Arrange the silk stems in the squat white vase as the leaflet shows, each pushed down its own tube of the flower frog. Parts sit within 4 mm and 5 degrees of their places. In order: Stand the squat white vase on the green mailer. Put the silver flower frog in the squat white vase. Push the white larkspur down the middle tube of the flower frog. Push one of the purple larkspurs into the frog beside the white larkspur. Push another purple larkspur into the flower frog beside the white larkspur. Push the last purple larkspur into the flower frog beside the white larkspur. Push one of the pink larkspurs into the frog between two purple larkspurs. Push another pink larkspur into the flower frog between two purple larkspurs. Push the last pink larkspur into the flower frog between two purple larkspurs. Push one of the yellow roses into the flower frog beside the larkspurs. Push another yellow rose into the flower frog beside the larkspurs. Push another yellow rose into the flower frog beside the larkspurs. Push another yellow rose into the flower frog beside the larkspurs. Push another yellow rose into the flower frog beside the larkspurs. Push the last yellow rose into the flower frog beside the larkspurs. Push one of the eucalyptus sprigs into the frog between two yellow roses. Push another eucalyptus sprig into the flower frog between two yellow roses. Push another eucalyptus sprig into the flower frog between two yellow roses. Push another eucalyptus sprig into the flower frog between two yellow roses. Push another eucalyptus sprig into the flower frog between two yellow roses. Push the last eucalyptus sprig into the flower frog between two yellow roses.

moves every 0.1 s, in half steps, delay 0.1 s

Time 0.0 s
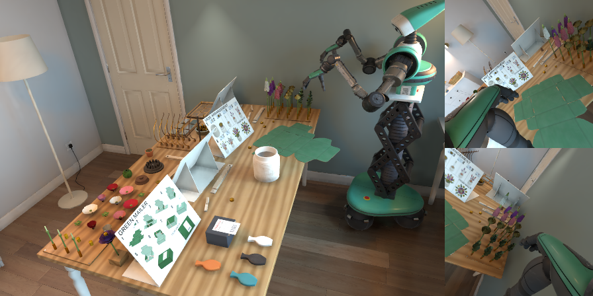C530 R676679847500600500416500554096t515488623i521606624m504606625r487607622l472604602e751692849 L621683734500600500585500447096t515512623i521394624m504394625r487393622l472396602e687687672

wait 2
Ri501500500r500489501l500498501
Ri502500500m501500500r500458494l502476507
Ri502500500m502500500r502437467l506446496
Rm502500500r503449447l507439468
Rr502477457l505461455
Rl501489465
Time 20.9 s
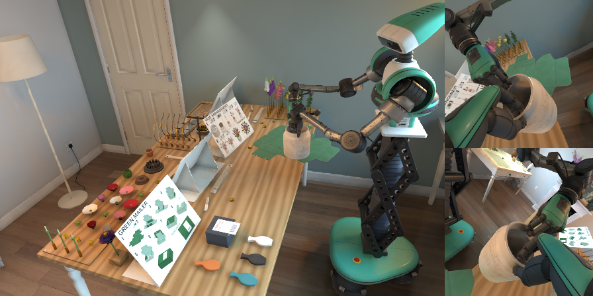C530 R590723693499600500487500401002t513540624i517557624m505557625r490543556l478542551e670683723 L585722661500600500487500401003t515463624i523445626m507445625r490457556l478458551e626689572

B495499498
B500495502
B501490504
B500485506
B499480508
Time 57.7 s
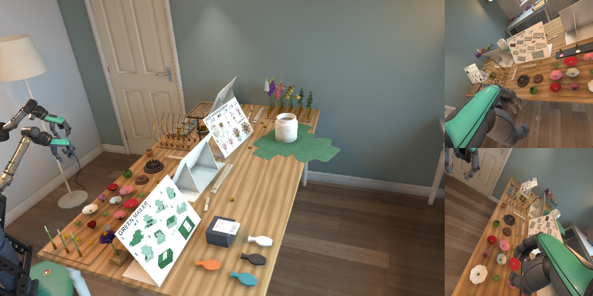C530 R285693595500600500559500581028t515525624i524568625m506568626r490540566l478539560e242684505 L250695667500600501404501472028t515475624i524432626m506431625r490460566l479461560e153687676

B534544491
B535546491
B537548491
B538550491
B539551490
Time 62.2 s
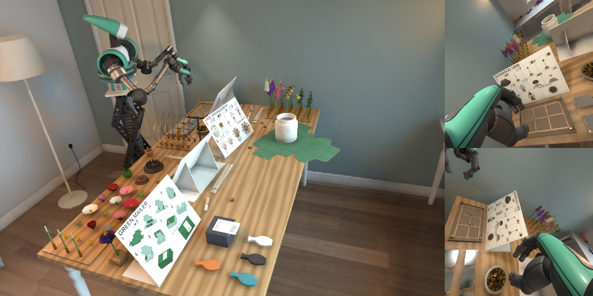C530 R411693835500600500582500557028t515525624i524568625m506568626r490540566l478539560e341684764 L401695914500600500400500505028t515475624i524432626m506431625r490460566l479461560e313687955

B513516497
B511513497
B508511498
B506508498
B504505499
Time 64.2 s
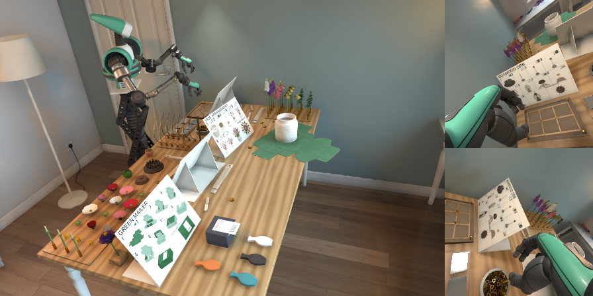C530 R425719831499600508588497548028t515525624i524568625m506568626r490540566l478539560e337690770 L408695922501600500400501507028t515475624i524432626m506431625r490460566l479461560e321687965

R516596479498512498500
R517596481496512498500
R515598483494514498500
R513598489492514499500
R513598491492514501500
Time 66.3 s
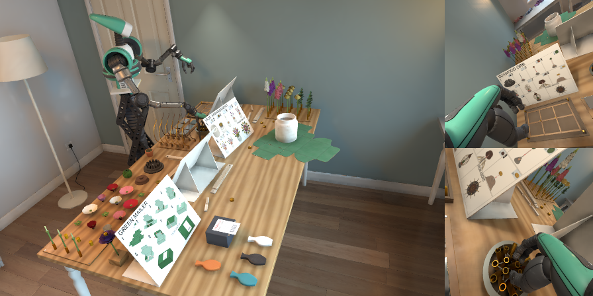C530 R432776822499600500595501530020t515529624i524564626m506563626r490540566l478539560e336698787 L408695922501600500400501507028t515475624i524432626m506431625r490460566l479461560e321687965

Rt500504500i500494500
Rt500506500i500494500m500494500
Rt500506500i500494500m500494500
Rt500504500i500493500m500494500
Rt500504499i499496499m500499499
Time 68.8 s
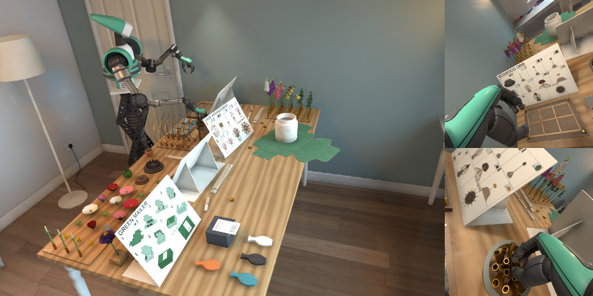C530 R432764823500600500595500530004t515536624i524555625m507554625r490542557l478542551e334698783 L408695922501600500400501507028t515475624i524432626m506431625r490460566l479461560e321687965

R500410498500498500500
R498406500
R500406500500498502500
R500406500500498502500
R496406502
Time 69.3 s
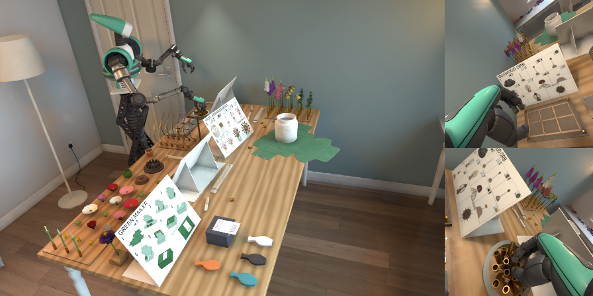C530 R432740822500600500595500531004t515536624i524555625m507554625r490542557l478542551e334695776 L408695922501600500400501507028t515475624i524432626m506431625r490460566l479461560e321687965

R492408505500498500500
R489408509500496500500
R485410513
R481410515500496500500
R475412520t502510497i499497499r499501499
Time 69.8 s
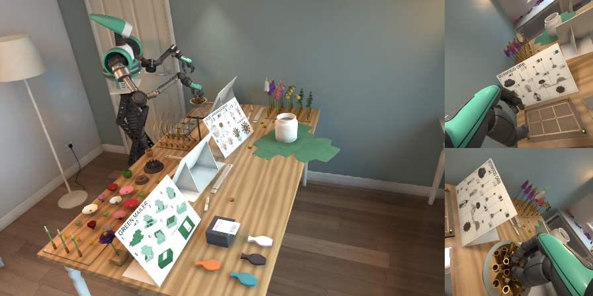C530 R430716824500600500594500533004t515536624i524555625m507554625r490542557l478542551e338690773 L408695922501600500400501507028t515475624i524432626m506431625r490460566l479461560e321687965

R474414522500496500500
R474420522
R479436518500496502500
R487454513
R492476507
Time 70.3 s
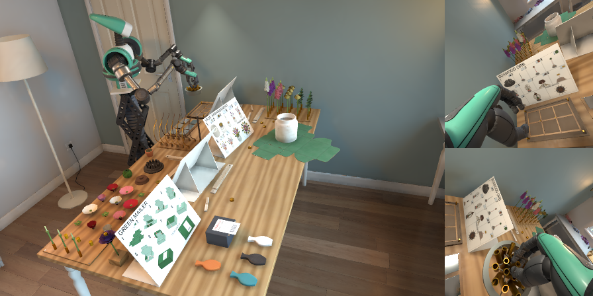C530 R423694830500600500593500537004t516536624i524556626m507554625r490543556l478542551e345686774 L408695922501600500400501507028t515475624i524432626m506431625r490460566l479461560e321687965

hold
R500496500
hold
R500498500
B499499500
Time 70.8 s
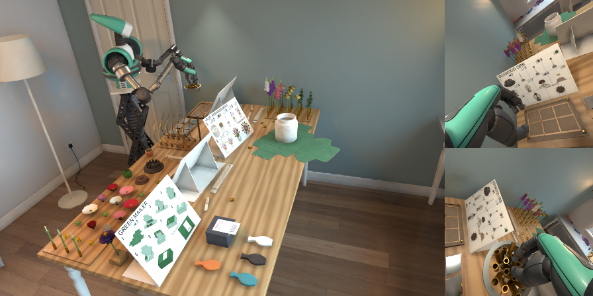C530 R422692830500600500593500537004t516536624i524556626m507554625r490543556l478542551e345686774 L408695922501600500400501507028t515475624i524432626m506431625r490460566l479461560e321687965

B499498500
B498497501
B496495501
B495493501
B494492501
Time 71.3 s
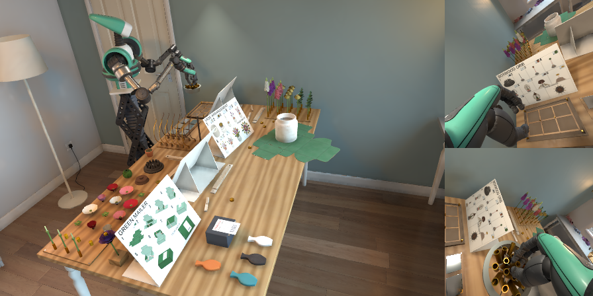C530 R422692829500600500593501537004t516536624i524556626m507554625r490543556l478542551e344686772 L407695921500600500400500506028t515475624i524432626m506431625r490460566l479461560e320687963

B493491502
B492489502
B491488502
B490486503
B489485503
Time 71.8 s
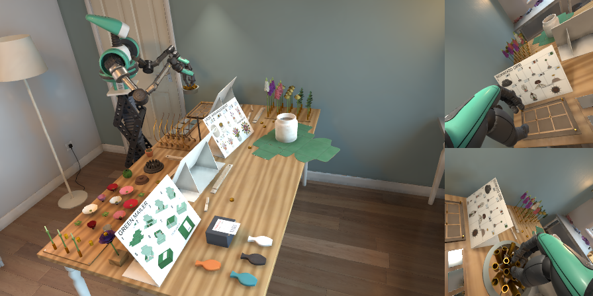C530 R417692824500600500593500538004t516536624i524556626m507554625r490543556l478542551e340686766 L402695915501600500400501506028t515475624i524432626m506431625r490460566l479461560e314687956

B488483503
B487482503
B486481504
B485480504
B484478504
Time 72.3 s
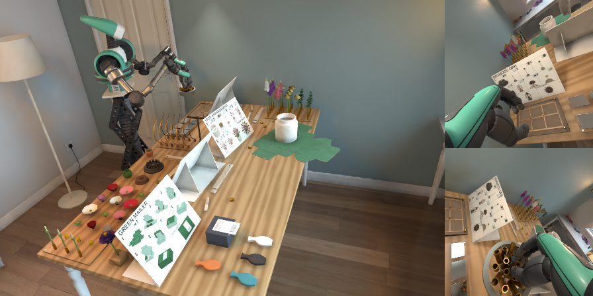C530 R411692815500600500592500539004t516536624i524556626m507554625r490543556l478542551e335686756 L395695906501600500400501504028t515475624i524432626m506431625r490460566l479461560e306687946

B483477504
B482475505
B481474505
B480473505
B479472505
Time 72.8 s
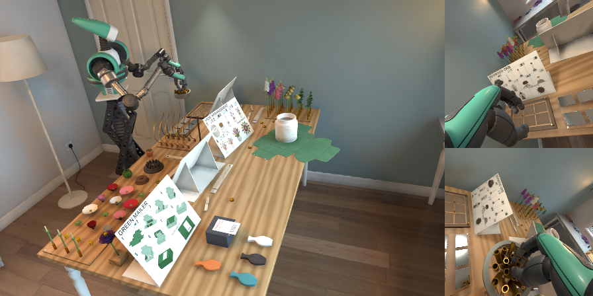C530 R403692803500600500592500540004t516536624i524556626m507554625r490543556l478542551e327686742 L385695894501600500400501503028t515475624i524432626m506431625r490460566l479461560e295687932

B478471505
B478470506
B477468506
B476467506
B476467506
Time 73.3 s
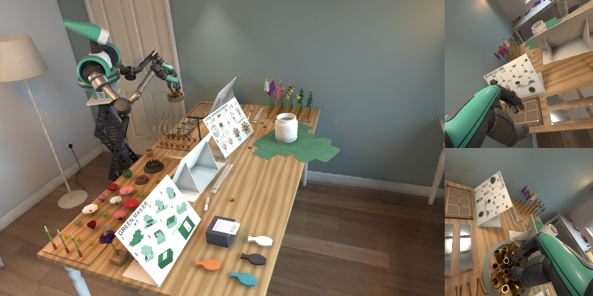C530 R394692790500600500591500542004t516536624i524556626m507554625r490543556l478542551e320686729 L374695881501600500400501501028t515475624i524432626m506431625r490460566l479461560e285687918

B475466507
B474464507
Rt500510497m499495498 B473463507
B473463507
B473463507
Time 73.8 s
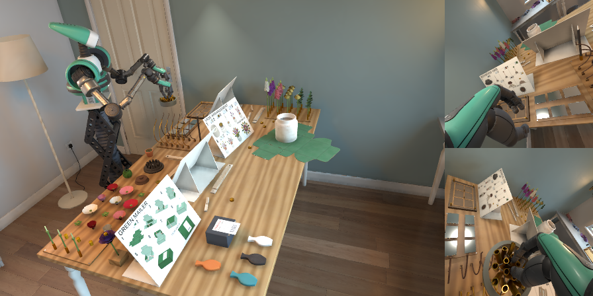C530 R383692773500600500590500544004t516537624i524556626m506554625r490543556l478542551e311686710 L361695863501600500400501498028t515475624i524432626m506431625r490460566l479461560e270687898

B472461507
B471460507
B471460507
B470460507
B469459508
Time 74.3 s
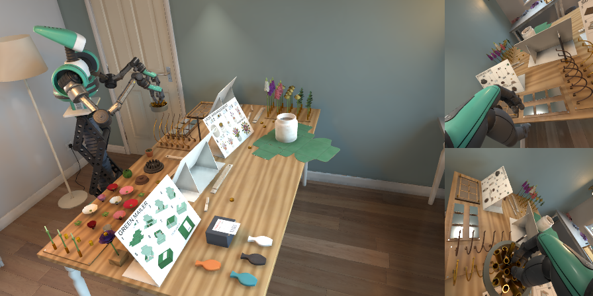C530 R369692751500600500588500547003t515537624i524556626m506555625r490543556l478542551e298686684 L345695840501600500400501495028t515475624i524432626m506431625r490460566l479461560e252687871

B469458508
B470457508
B469457508
B468457508
B468456508
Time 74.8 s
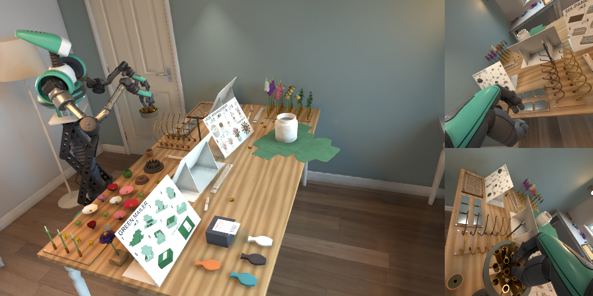C530 R357692729500600500587500550003t515537624i524556626m506555625r490543556l478542551e288686660 L330695818500600500400501492028t515475624i524432626m506431625r490460566l479461560e236687845

B468456508
B468456508
B468456508
B468455509
B467455509
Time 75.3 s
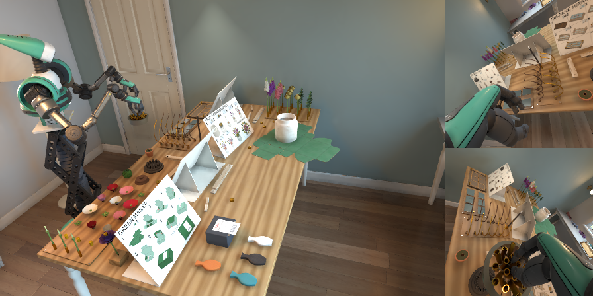C530 R346692708500600500585500552003t515537624i524556626m506555625r490543556l478542551e280686639 L316695796501600500401501489028t515475624i524432626m506431625r490460566l479461560e223687823

B467455508
B467455508
B468455508
B468456508
B468456509
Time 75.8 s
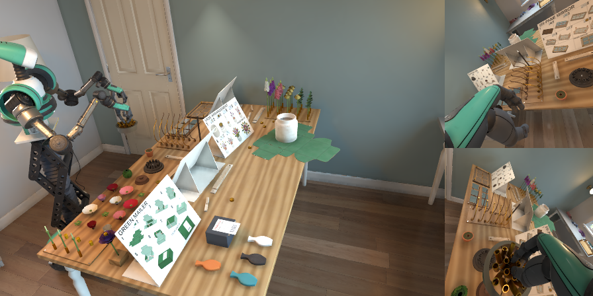C530 R334692684500600500584500555003t515537624i524556626m506555625r490543556l478542551e270686613 L302695771501600500401501486028t515475624i524432626m506431625r490460566l479461560e208687795

B467455509
B468456508
B468456508
B468456508
B468457508
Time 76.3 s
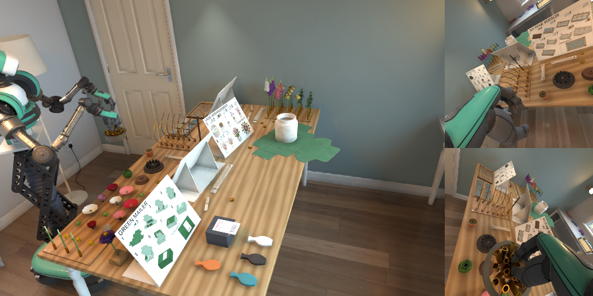C530 R323692661500600500582500557003t515537624i524556626m506555625r490543556l478542551e262686588 L288695746501600500401501483028t515475624i524432626m506431625r490460566l479461560e194687768

B469458508
B470458508
B470458508
B470459507
B470460507
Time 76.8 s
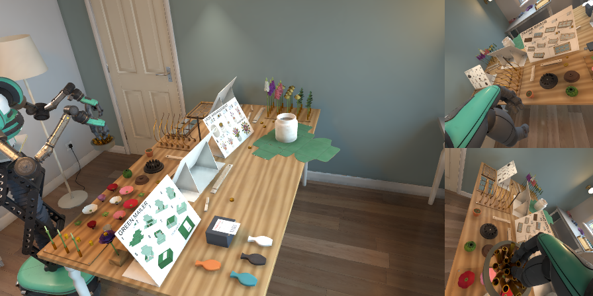C530 R314692638500600500580500560003t515537624i524556626m506555625r490543556l478542551e255686562 L276695722501600500402501480028t515475624i524432626m506431625r490460566l479461560e181687740

B471460508
B472460508
B472462507
B472463507
B473463507
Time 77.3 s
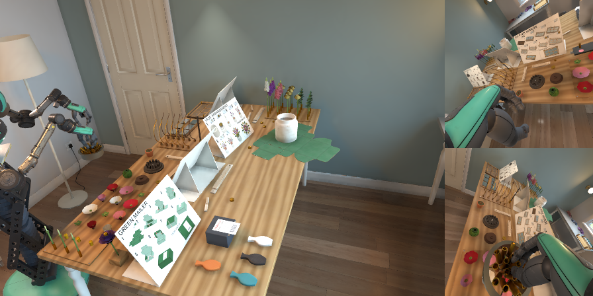C530 R305692613500600500578500562003t515537624i524556626m506555625r490543556l478542551e247686534 L264695696500600501403501477028t515475624i524432626m506431625r490460566l479461560e167687710

B474464506
B474465506
B475466506
B476467506
B477468506
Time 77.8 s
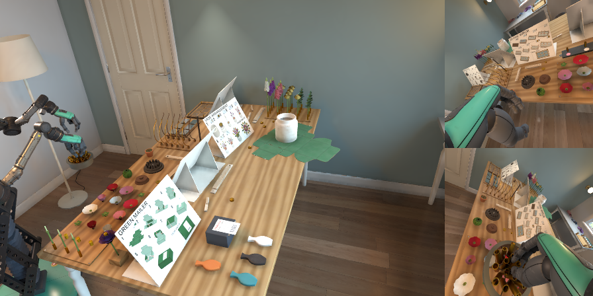C530 R298692593500600500577500564003t515537624i524556626m506555625r490543556l478542551e242686514 L255695675501600501403501475028t515475624i524432626m506431625r490460566l479461560e159687687

B478469506
B478470506
B479471505
B480473505
B481474505
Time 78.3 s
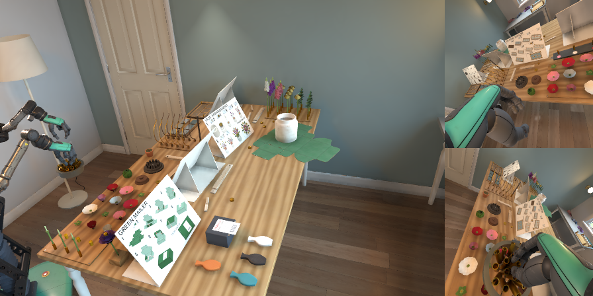C530 R293692578500600500575500566003t515537624i524556626m506555625r490543556l478542551e239686499 L249695659500600501404501473028t515475624i524432626m506431625r490460566l479461560e153687671

B481475505
B482476505
B483477504
B485479504
B486480504
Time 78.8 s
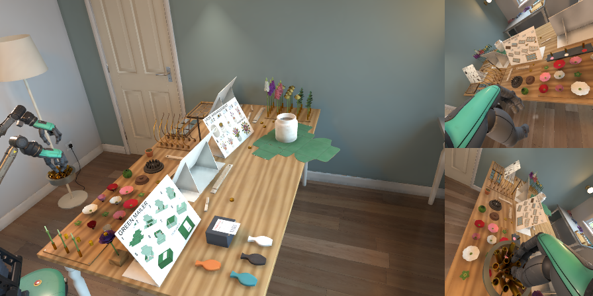C530 R289692564500600500574500567003t515537624i524556626m506555625r490543556l478542551e237686484 L243695645500600501404501471028t515475624i524432626m506431625r490460566l479461560e147687654

B486481503
B487483503
B488485503
B489485503
B491487502
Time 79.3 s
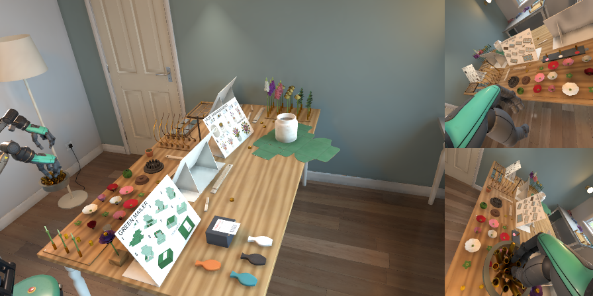C530 R286692554500600500573500568003t515537624i524556626m506555625r490543556l478542551e235686473 L239695634500600501405501470028t515475624i524432626m506431625r490460566l479461560e142687642

B492489502
B492490502
B493491502
B495492501
B496494501
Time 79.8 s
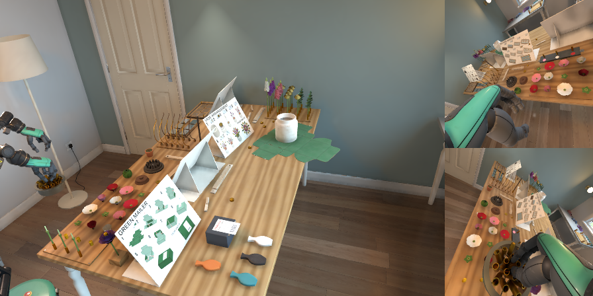C530 R284692547500600500573500569003t515537624i524556626m506555625r490543556l478542551e233686465 L237695626500600501405501469028t515475624i524432626m506431625r490460566l479461560e140687634

B497496501
B498497501
hold
hold
hold
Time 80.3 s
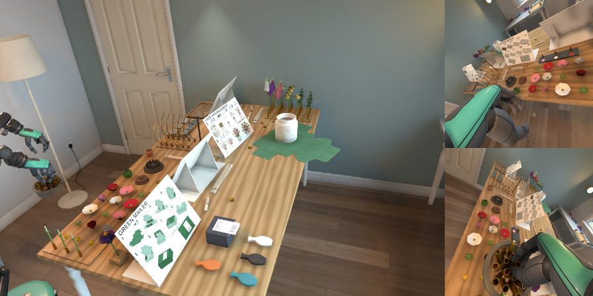C530 R283692545500600500573500569003t515537624i524556626m506555625r490543556l478542551e233686464 L236695624500600501405501469028t515475624i524432626m506431625r490460566l479461560e139687632

B500499500
B500497501
B500494503
B500492504
B500489505
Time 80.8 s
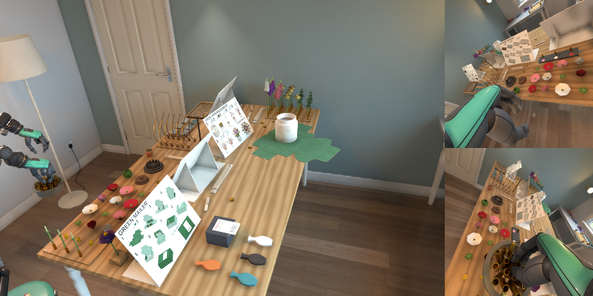C530 R284692545500600499572500569003t515537624i524556626m506555625r490543556l478542551e235686462 L236695624500600500405501468028t515475624i524432626m506431625r490460566l479461560e139687630

B500486506
B499484507
B499481508
B500478510
B500476511
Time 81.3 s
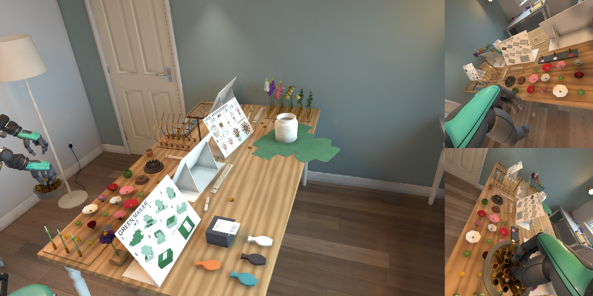C530 R286692541500600499571500571003t515537624i524556626m506555625r490543556l478542551e239686458 L237695619500600500406501466028t515475624i524432626m506431625r490460566l479461560e140687623

B500474512
B500471513
B500469514
B499467515
B499464516
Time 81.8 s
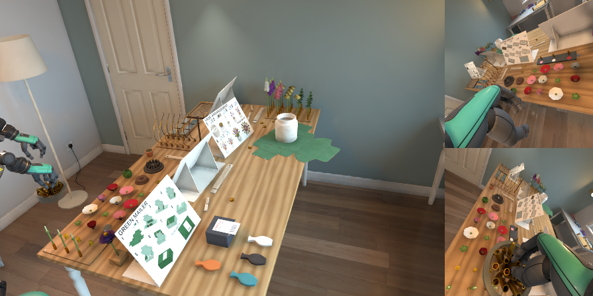C530 R292692533500600500567500574003t515537624i524556626m506555625r490543556l478542551e248686448 L239695609500600500408501462028t515475624i524432626m506431625r490460566l479461560e142687609

B500461517
B500460518
B500458519
B500456520
B500454521
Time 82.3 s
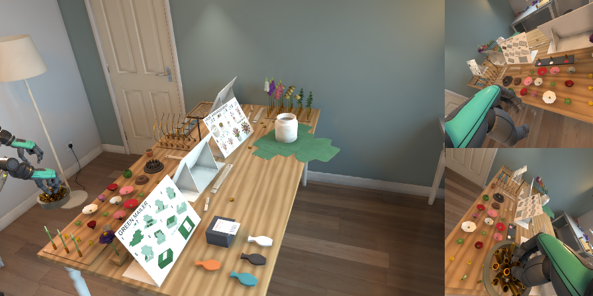C530 R300692523500600500562500578003t515537624i524556626m506555625r490543556l478542551e262686435 L242695595500600501410501456028t515475624i524432626m506431625r490460566l479461560e146687588

B499452521
B499450522
B500449523
B500448524
B500446524
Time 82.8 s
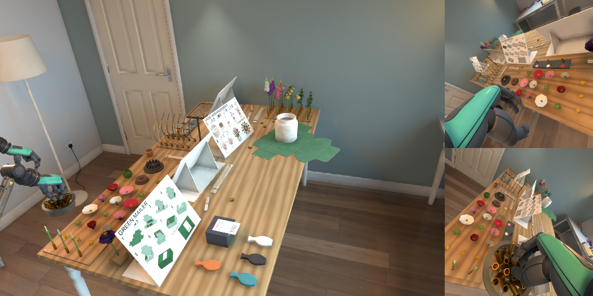C530 R312692511500600500555500583003t515537624i524556626m506555625r490543556l478542551e281686420 L248695577500600501414501448028t515475624i524432626m506431625r490460566l479461560e152687563

B500445524
B500444525
B500442526
B500441526
B500441527
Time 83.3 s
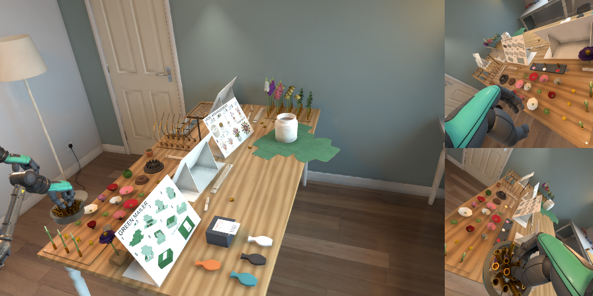C530 R326692498500600500547500588003t515537624i524556626m506555625r490543556l478542551e304686405 L256695559500600501420501441028t515475624i524432626m506431625r490460566l479461560e162687535

B500440527
B500439527
B500439527
B500439528
B501438528
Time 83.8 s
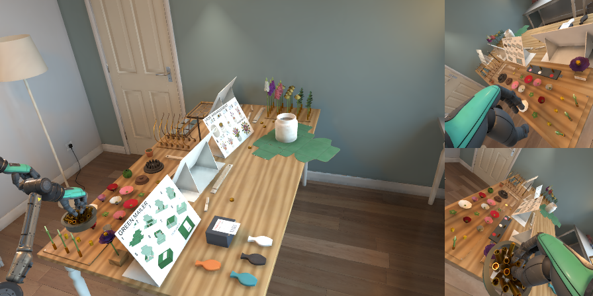C530 R344692485500600500537500593003t515537624i524556626m506555625r490543556l478542551e336686389 L268695537500600501427501432028t515475624i524432626m506431625r490460566l479461560e179687500

B501438528
B500438528
B500438528
B500438527
B500439527
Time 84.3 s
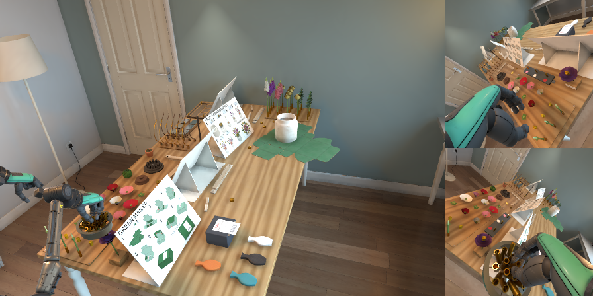C530 R361692476500600500528500596003t515537624i524556626m506555625r490543556l478542551e359686380 L280695520500600501434501425028t515475624i524432626m506431625r490460566l479461560e193687478

B500439527
B500439527
B500440527
B500441527
B500442526
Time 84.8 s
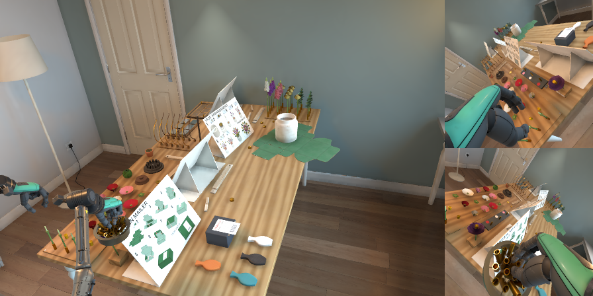C530 R380692467500600500518500598003t515537624i524556626m506555625r490543556l478542551e388686372 L295695503500600501442501419028t515475624i524432626m506431625r490460566l479461560e213687452

B500443525
B500444525
B500445525
B500447524
B500448523
